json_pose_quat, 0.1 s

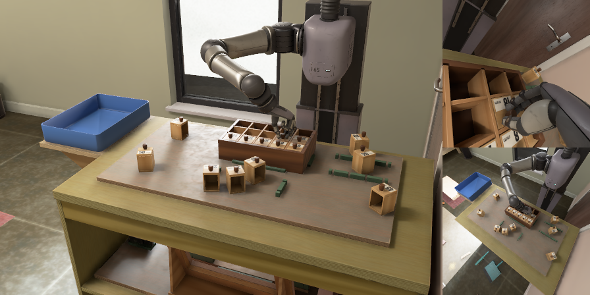R 416 -51 98, 1 2 -100, -54 84 1, 9, tips 13 29 105, 21 48 106, 5 51 106, -8 36 47. Base. Camera 1660 297 721, -81 -37 -46, -40 92 -3
{"arm": {"position": [0.416, -0.051, 0.098], "rotation": [0.005, -0.283, 0.959, 0.008], "gripper": 0.009, "thumb": [0.013, 0.029, 0.105], "index": [0.021, 0.048, 0.106], "middle": [0.005, 0.051, 0.106], "ring": [-0.008, 0.036, 0.047]}, "base": [0.000, 0.000, 0.000]}

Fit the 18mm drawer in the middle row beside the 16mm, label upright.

{"arm": {"position": [0.417, -0.051, 0.111], "rotation": [0.004, -0.279, 0.960, 0.008], "gripper": 0.016, "thumb": [0.013, 0.024, 0.105], "index": [0.021, 0.055, 0.106], "middle": [0.005, 0.057, 0.106], "ring": [-0.008, 0.035, 0.048]}}
